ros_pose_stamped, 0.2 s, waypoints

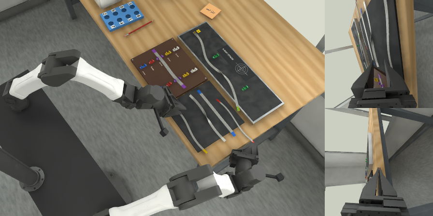R 689 -408 799, 76 60 -23, -17 -14 -97, 1. L 544 -125 847, 78 -25 -57, -54 17 -82, 30. Camera 154 -490 1919, 28 35 -89, 78 -63 0
right_pose: {position: {x: 0.6886, y: -0.4080, z: 0.7985}, orientation: {x: -0.706, y: 0.339, z: -0.273, w: 0.559}}
right_gripper: {position: 0.0015}
left_pose: {position: {x: 0.5440, y: -0.1247, z: 0.8466}, orientation: {x: -0.524, y: 0.715, z: -0.375, w: 0.272}}
left_gripper: {position: 0.0297}

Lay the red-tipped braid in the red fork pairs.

right_pose: {position: {x: 0.6812, y: -0.4016, z: 0.8322}, orientation: {x: -0.704, y: 0.329, z: -0.279, w: 0.564}}
right_gripper: {position: 0.0000}
left_pose: {position: {x: 0.5439, y: -0.1246, z: 0.8467}, orientation: {x: -0.524, y: 0.715, z: -0.374, w: 0.272}}
